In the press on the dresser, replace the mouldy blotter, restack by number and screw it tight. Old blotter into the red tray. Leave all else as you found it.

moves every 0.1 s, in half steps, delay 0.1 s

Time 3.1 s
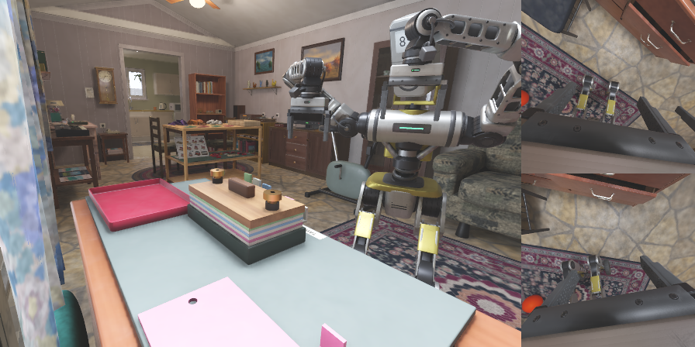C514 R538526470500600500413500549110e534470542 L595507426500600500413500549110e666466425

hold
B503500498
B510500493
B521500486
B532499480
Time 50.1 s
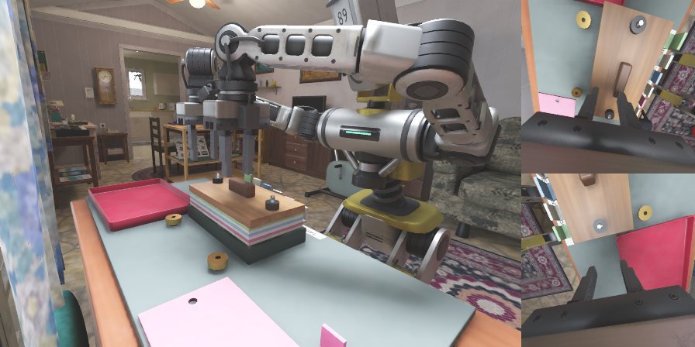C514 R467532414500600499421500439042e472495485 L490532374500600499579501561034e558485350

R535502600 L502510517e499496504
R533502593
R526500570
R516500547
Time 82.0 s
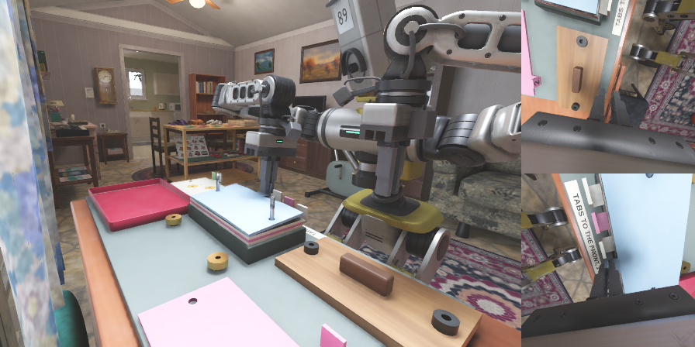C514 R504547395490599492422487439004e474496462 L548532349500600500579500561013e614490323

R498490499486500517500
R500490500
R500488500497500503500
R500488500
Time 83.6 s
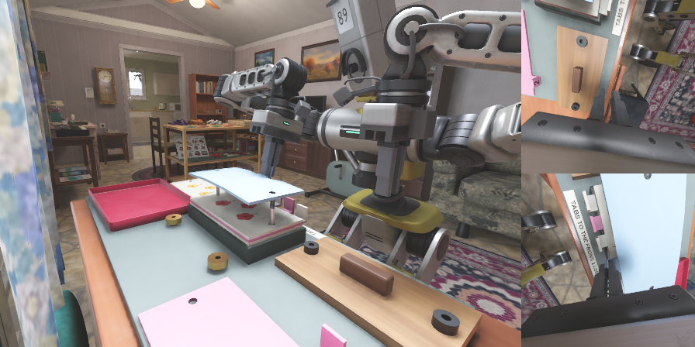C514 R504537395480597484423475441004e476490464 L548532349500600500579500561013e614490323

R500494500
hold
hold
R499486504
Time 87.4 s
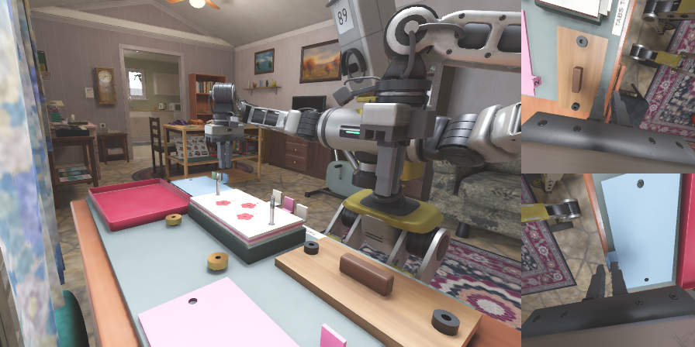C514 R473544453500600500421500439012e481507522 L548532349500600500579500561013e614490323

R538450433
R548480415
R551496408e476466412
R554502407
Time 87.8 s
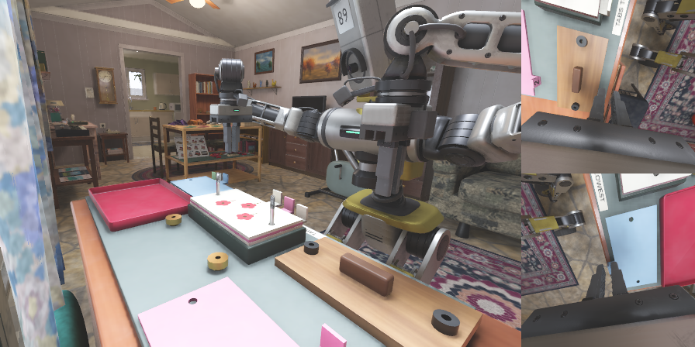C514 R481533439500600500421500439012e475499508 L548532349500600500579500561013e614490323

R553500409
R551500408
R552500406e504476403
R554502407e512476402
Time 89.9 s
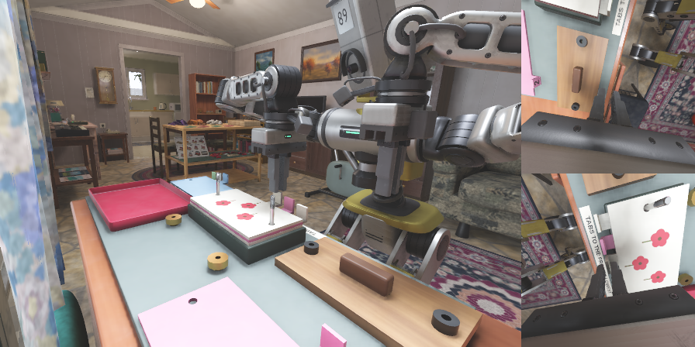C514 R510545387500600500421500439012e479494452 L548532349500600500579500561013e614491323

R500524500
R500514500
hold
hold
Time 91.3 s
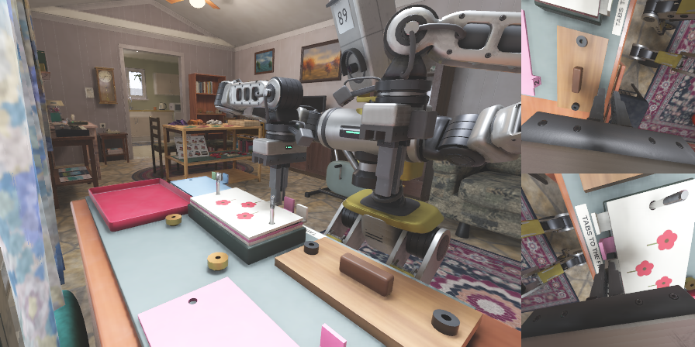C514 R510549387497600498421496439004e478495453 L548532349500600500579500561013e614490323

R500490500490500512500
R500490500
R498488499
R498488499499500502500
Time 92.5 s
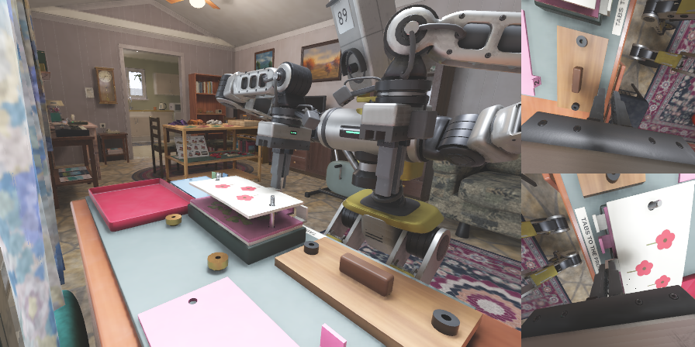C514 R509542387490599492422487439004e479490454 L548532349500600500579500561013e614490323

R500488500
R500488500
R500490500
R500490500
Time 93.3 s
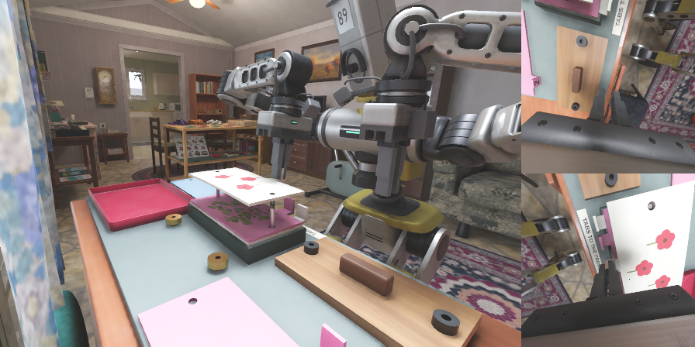C514 R509537387490599492422487439004e480488454 L548532349500600500579500561013e614490323

R500488500
hold
hold
hold
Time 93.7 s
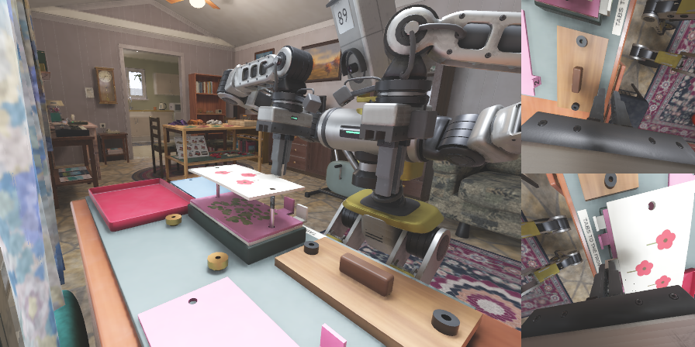C514 R509535387490599492422487439004e480487454 L548532349500600500579500561013e614490323

R499486504e503488505
R496474512e502482514
R479480539e486492543
R462492570e472506573
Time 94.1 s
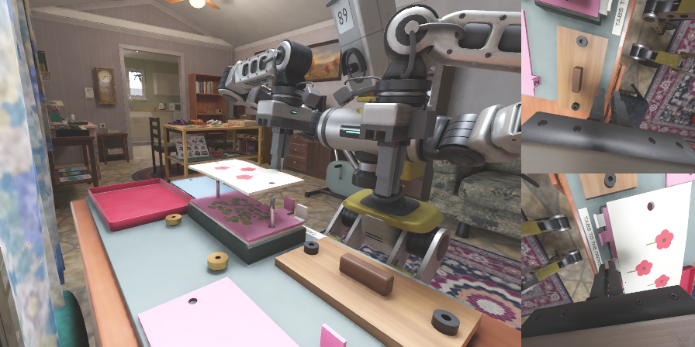C514 R509532389489599492422487439004e480485456 L548532349500600500579500561013e614490323

R453500588e469514593
R450502591e475518598
R450504591e481522600
R450504591e488524601
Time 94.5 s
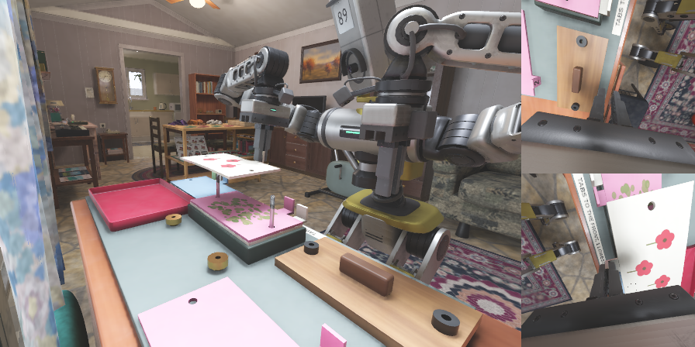C514 R498532408490599491422487439004e474488475 L548532349500600500579500561013e614491323

R452504592e497526603
R452504592e505530602
R451504589e512534600
R451508589e520534596
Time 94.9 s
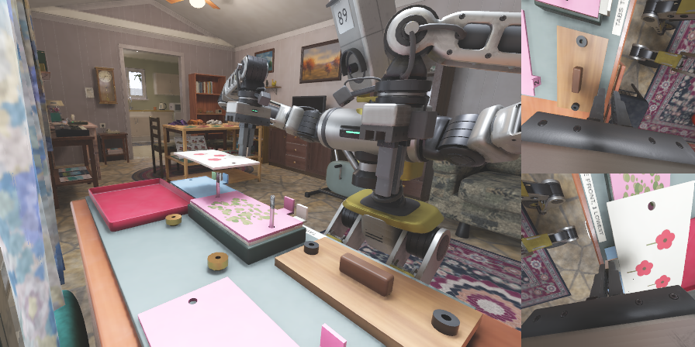C514 R488532429490599492422487439004e474494498 L548532349500600500579500561013e614491323

R455524582
R462546570
R477574541
R492590514501500498500
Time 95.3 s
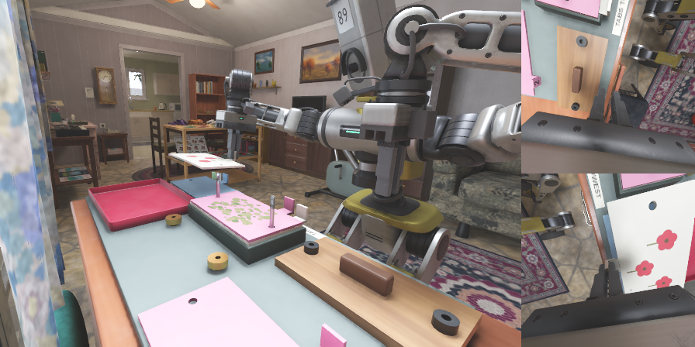C514 R479540445490599492422487439004e479503518 L548532349500600500579500561013e614490323

R499578502506500492500
R502554501510502488500
R501530498510500488500
R498514499509500489500
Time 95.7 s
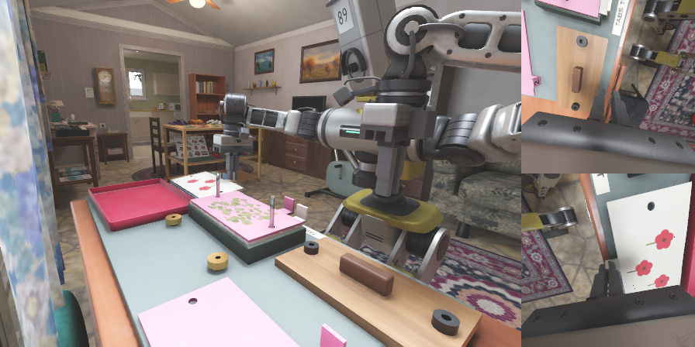C514 R479555446496600497421495439004e479509520 L548532349500600500579500561013e614490323

R500504500
R500500500501500498510
R500500500500500500508
hold
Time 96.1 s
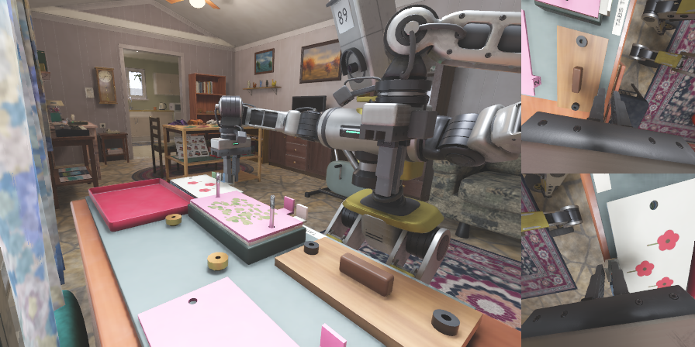C514 R479556446500600500421500439013e478509518 L548532349500600500579500561013e614490323

hold
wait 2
R500482500 L490500510
R500460500 L474500523
R500432497e499472492 L453500542
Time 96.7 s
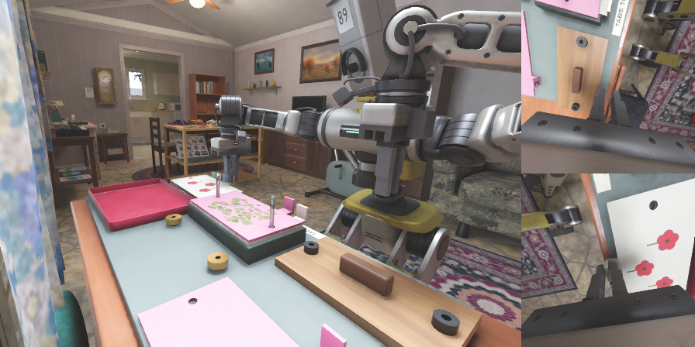C514 R479555446500600500421500439012e478509518 L548532350500600500579500561013e613490323

R499412492497500497500e499466489 L438502558
R499420476486500489500 L429502566
R497444459475500480500 L426502569e409472530
R494470449472500477500 L424502570e409474537
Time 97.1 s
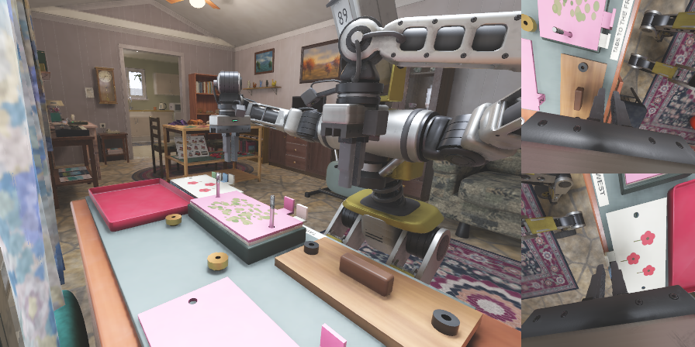C514 R478538443503600495421500439012e478503515 L535532361500600500579500561013e598485326

R494490447470500476500 L425506568e412482542
R496500448469500475500 L433524561e422496537
R496504448469500478500 L447540550
R497508446469500478500 L468544531
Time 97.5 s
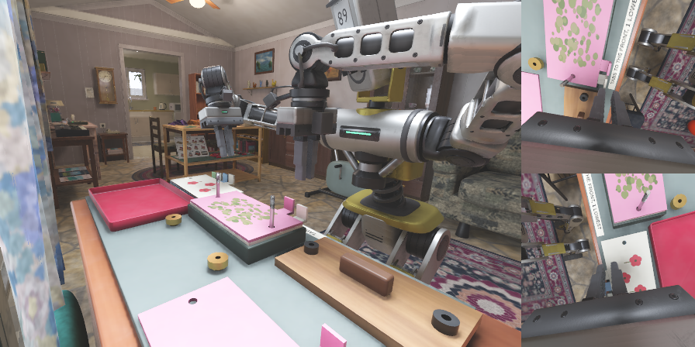C514 R477534432521594473421501439012e477505514 L519535376501600500579499561013e578481335

R499514443470500476500 L486536512
R506530438473502479500 L497520500
R514544437477502484500
R519544454486500489500
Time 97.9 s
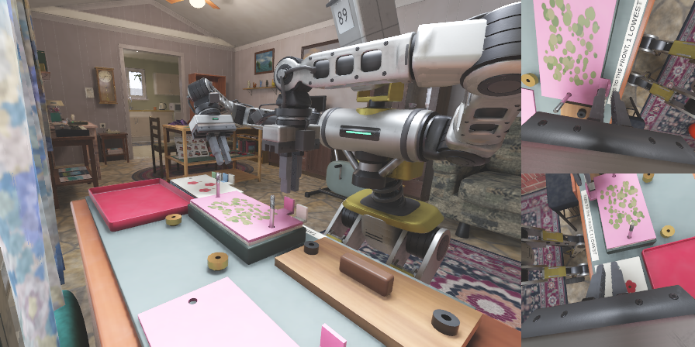C514 R477538419536581454421500439012e476510513 L515542380500600500579500561013e572484337

R517534473
R510518488
R504506498
hold
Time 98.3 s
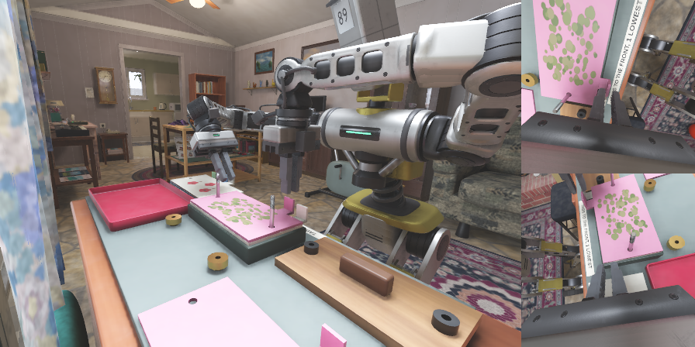C514 R480545412540576449421501439012e474513510 L515542380500600500579500561013e573484337

hold
R501510498 L500512500
R501518498 L500524500
R501526496e500502500 L500530500
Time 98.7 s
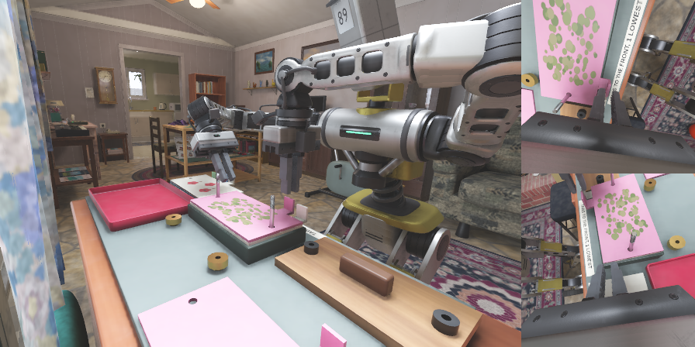C514 R481546412540576449421500439012e474514510 L515543380500600500579500561013e573485336

R503528497 L500530500
R503524497 L500528500
R501522498 L500524500
R501512498
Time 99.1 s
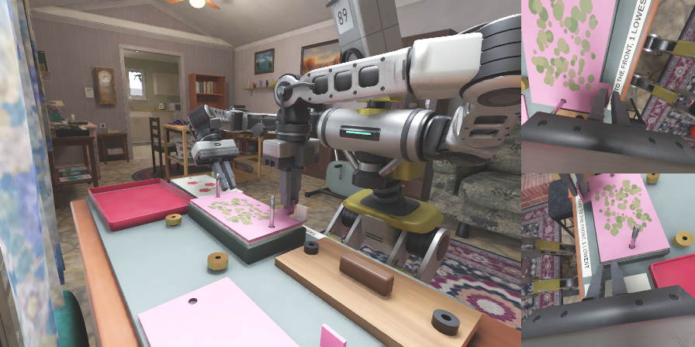C514 R481552412540577449421500439012e474515510 L515549380500600500579500561013e572488336

L500504500
hold
L500500500500500500488
hold
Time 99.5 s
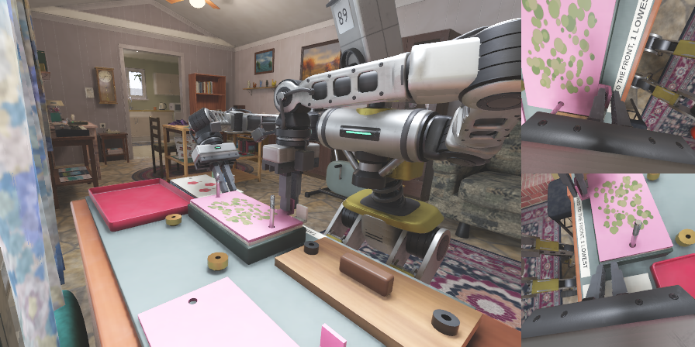C514 R481553411540577449421500439012e474515510 L515551380500600500579500561013e571488335

hold
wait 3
L500496500501500498500
L500490500502500494500
L498482499506500489500e494494508
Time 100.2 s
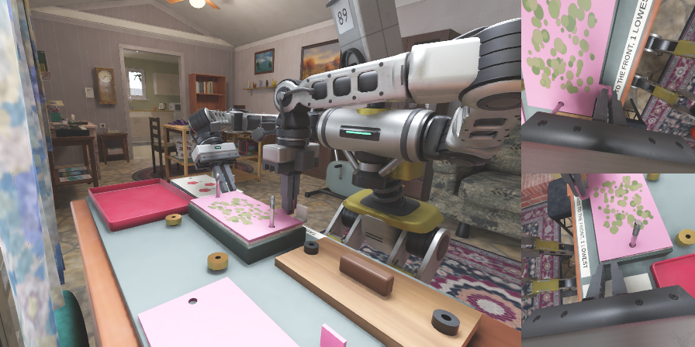C514 R481553411540577449421500439012e474515510 L515551380501600501579499561004e571488335

L497478500508500486500
R503500497 L498480499508500491500
R506500492 L500486500505500494500
R508500491 L500494500
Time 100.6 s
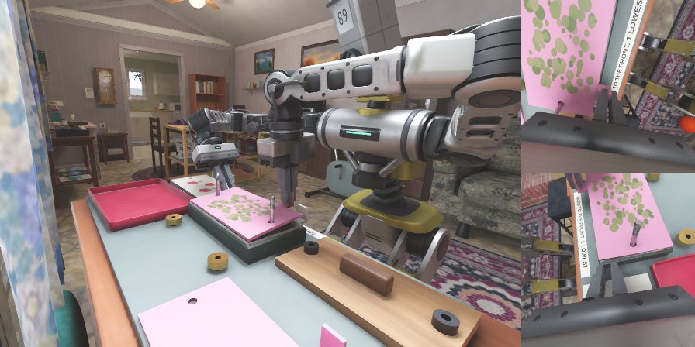C514 R481553411540577449421500439012e474515510 L515547380508599506579490561004e570488337

R506500492
R504500495499500502500
hold
hold
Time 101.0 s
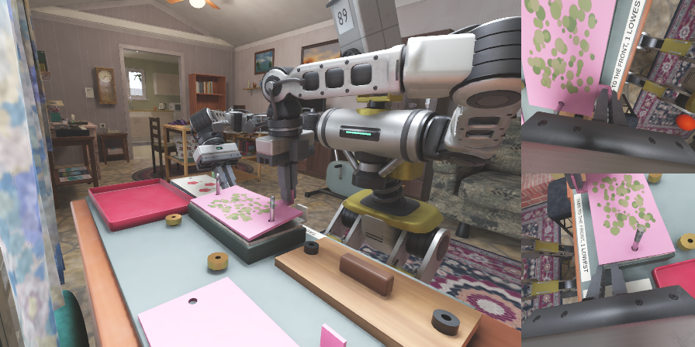C514 R483553410539577449421500439012e474515509 L515546380510599507579488561004e570488337

hold
R500496500 L500504500495500506500
R500494500 L500508500490500515500
R500492500 L501508498488500518500
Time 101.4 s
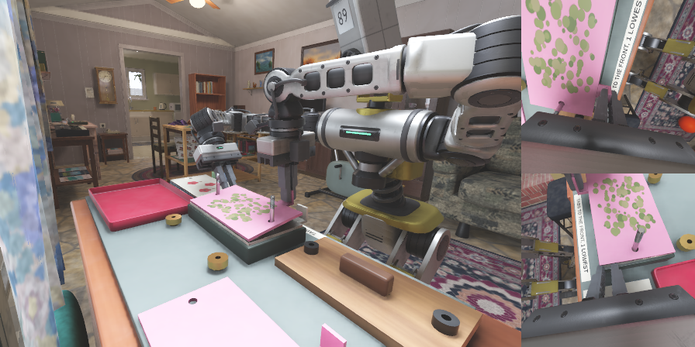C514 R483553410539577449421500439012e474515509 L515547380506600504579492561004e570488337

R500492500 L501508498487500520500
R500492500 L502506501485500522500
R500492500 L502504501484500520500e512478504
R500490500 L500500500485500519500
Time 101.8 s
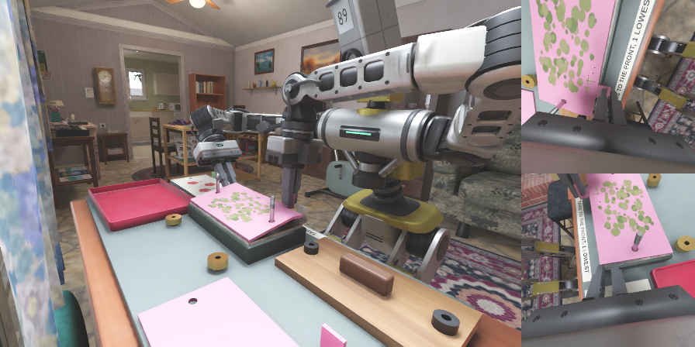C514 R483551410539577449421500439012e474515509 L515548380491599493579511561004e573485336

R500490500 L499498502487500516500
R500490500 L500494500492500509500
R500488500 L500490500
R500488500 L500488500
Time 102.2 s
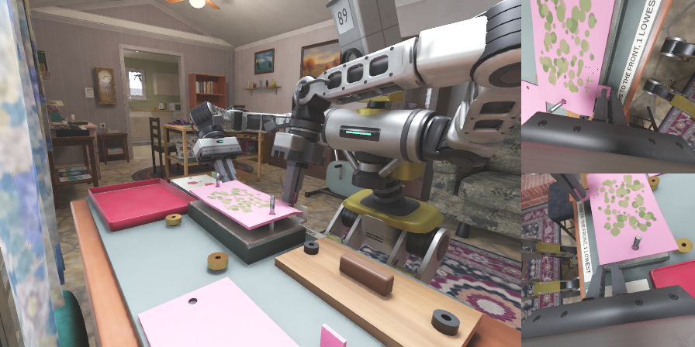C514 R483549410539577449421500439012e474514509 L515547380481597486577524559004e575481337

R500488500 L500488500
R500488500 L500488500
R500490500 L500488500
R500490500 L500488500
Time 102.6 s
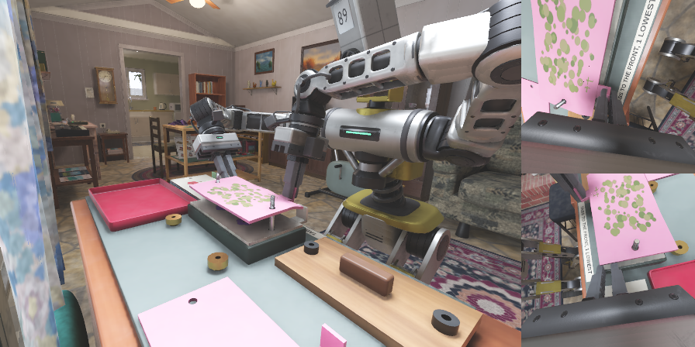C514 R483546410539577449421500439012e474513508 L515545380481597486577524559004e575480337

R500488500 L500488500
R500488500 L500490500
R500490500 L498490499
R500490500e499488494 L498488499
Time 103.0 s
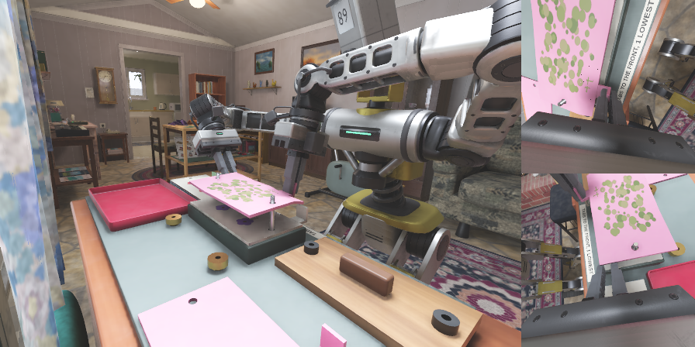C514 R483544410539577449421500439012e474513508 L515542380481597486577523559004e576480337

R500488500 L500488500
R500488500 L502488501
R500490500 L500490500
R500488500 L500488500
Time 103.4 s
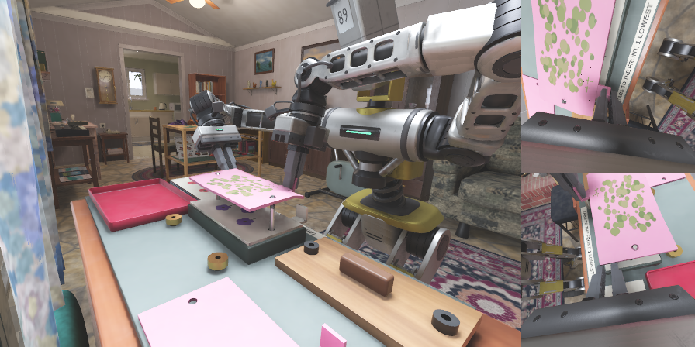C514 R483541410539577449421500439012e474511508 L515540380481597486577523559004e576479338

R500488500 L500488500
R500488500 L500488500
R500488500 L500490500
R500488500 L500490500
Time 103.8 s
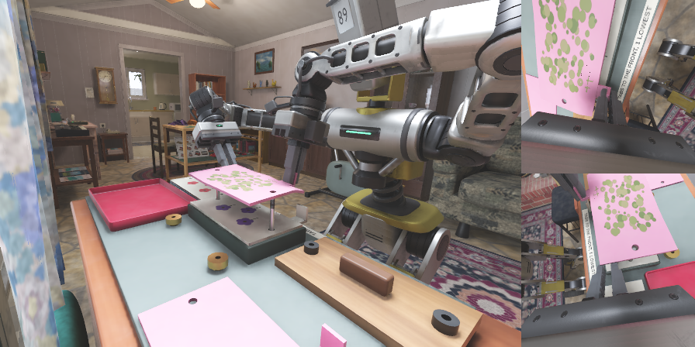C514 R483539410539577449421500439012e473510508 L515537380481597486577523559004e577478338

R500490500 L500488500
R500490500 L500488500
R500490500 L500490500
hold
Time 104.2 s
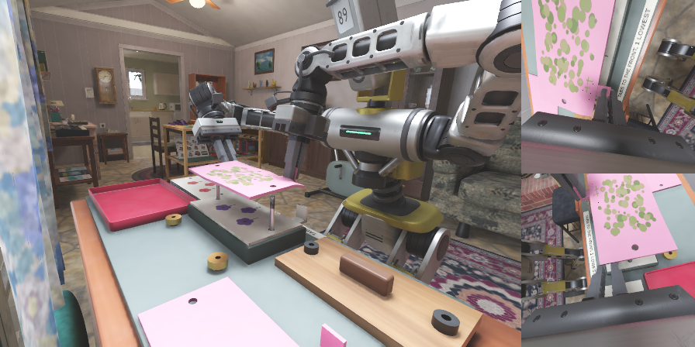C514 R483536410539577449421500439012e473509507 L515535380481597486577523559004e577477338

hold
hold
L500496500505500504500
L499488502508500509500e522500489
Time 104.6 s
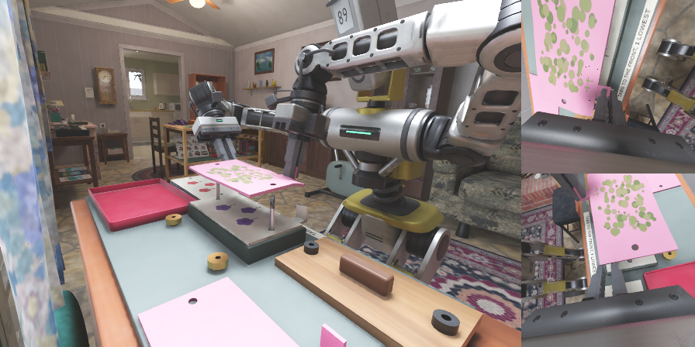C514 R483536410539577449421500439012e473509507 L515534380481597486577523560004e577477338

L499480502516500515500e535504482
R499498502 L499474502521500519500
R498498512505500504500 L500478500517500517500
R495496529508500506500 L500486500512500510500
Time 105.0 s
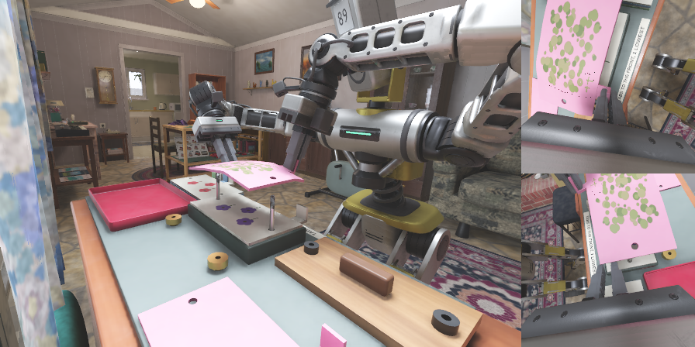C514 R482536410539577449421500439012e473510507 L515530380470595498574525563004e584478334

R491492557514500511500 L499494502506500505500
R487488580523500516500
R487488590526500518500e520478536
R486490584527500521500
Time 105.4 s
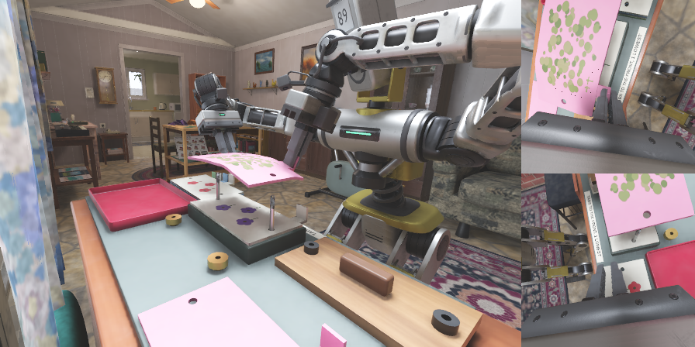C514 R480534424531586460421500439012e476508513 L515528380466594502573525564004e587480332

R488492562527500521500
R489496542528500520500
R492498529528500520500
R493498525527500521500
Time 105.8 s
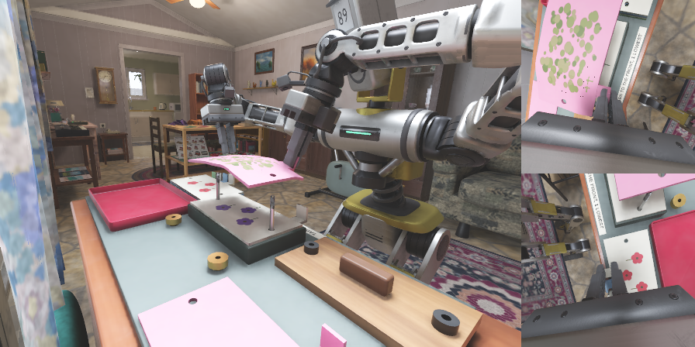C514 R478532436517596478421500439012e478504516 L515529380467594502573525564004e587480332

R494498523527498521500
R494498521525500517500
R496498515518500512500
R498498509511500509500
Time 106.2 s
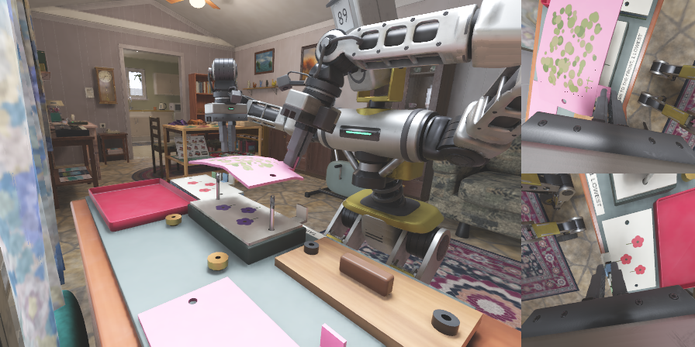C514 R477532441503600497421500439012e477501512 L515528380467594502573525564004e587480332

R499500504
R499500502502500501500
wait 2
B499500499
B499500490
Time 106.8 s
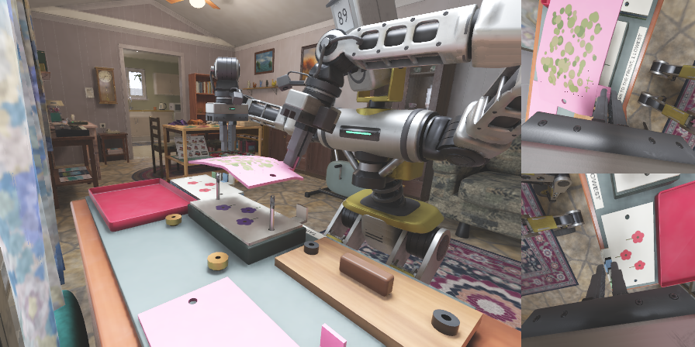C514 R476532442500600500421500439012e476499510 L515528380467594502573525564004e587480332

B500500474
L499500502 B501500457
R499502502 B500500444
B500500438
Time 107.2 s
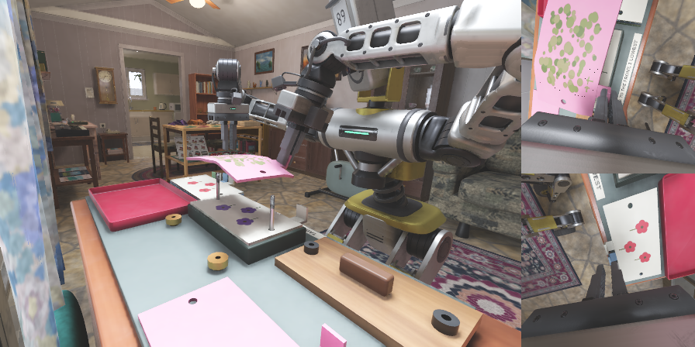C514 R477532450500600500416500445012e481499518 L510528386467594504578525558004e579480332

B500500437
R500500500 L500500500 B500500443
B500500455
B500500472
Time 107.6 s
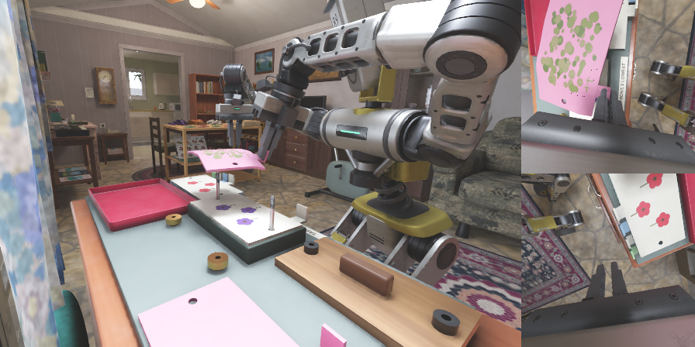C514 R479532470500600500408500461012e497500537 L500528401468594510587525543004e558480336

B500500489
R500500497 L501500498
hold
hold
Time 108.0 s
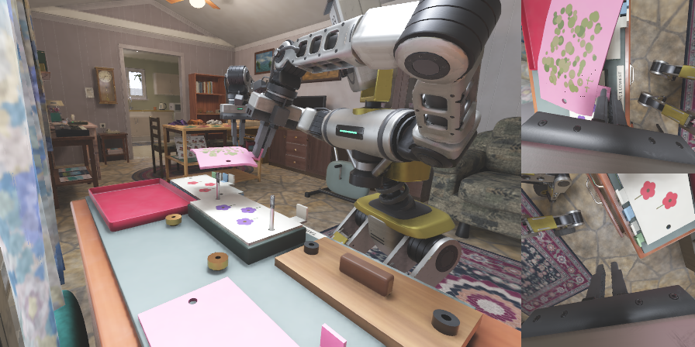C514 R481532476500600500406500466012e502500541 L498528406469594512589525538004e553480337

hold
L483500502500496500500
L463502504500494500500
L437504508500488500500
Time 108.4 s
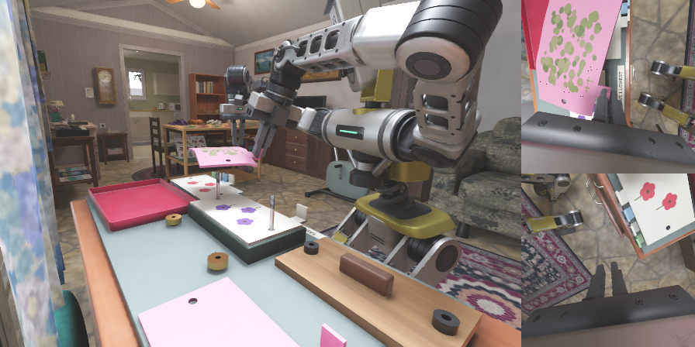C514 R481532476500600500406500466012e502500541 L497528406468594512588525539004e552479338

L413506510500484500500
L399506511500480500500e446502557
L395506513500480500500e446504564
L393504514499480502500e444510570
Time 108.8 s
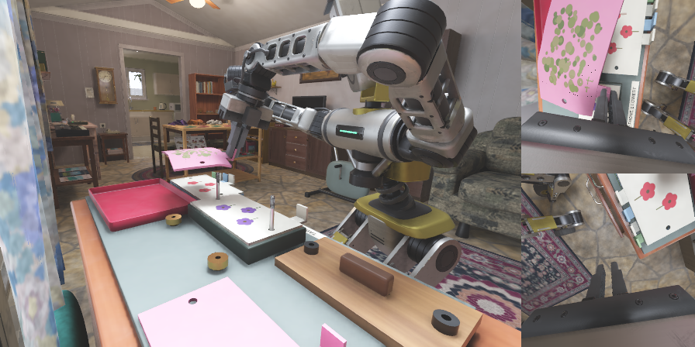C514 R481532476500600500406500466012e502500541 L480529408468595508584524549004e542480347

L392506513500480503500e446516574
L393512512500480503500
L402522511500480503500
L428552509499486502500
